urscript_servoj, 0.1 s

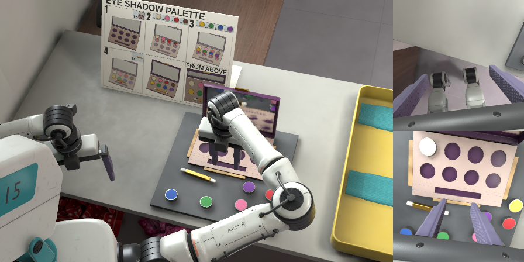R joints -28 103 31 106 -79 88 -132, 390 -443 72, 1 0 -100, -43 -90 -1, 50. L joints 104 2 -81 90 -76 99 -89, 367 -66 137, 0 0 -100, 0 -100 0, 128. Torso joints 264. Base. Camera -409 -333 1404, 57 -3 -82, -14 -99 -7
servoj([-0.4855, 1.7965, 0.5404, 1.8573, -1.3704, 1.5426, -2.3006]) # right
rq_move(155) # right
servoj([1.8090, 0.0274, -1.4186, 1.5719, -1.3278, 1.7237, -1.5593]) # left
rq_move(0) # left
set_torso([0.264])
set_base([0.000, 0.000, 0.0000])

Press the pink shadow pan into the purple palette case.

servoj([-0.3193, 1.5221, 0.5531, 2.0017, -1.5141, 1.8012, -2.2790]) # right
servoj([1.8085, 0.0272, -1.4200, 1.5727, -1.3294, 1.7230, -1.5589]) # left
set_torso([0.265])
set_base([0.000, 0.000, 0.0004])
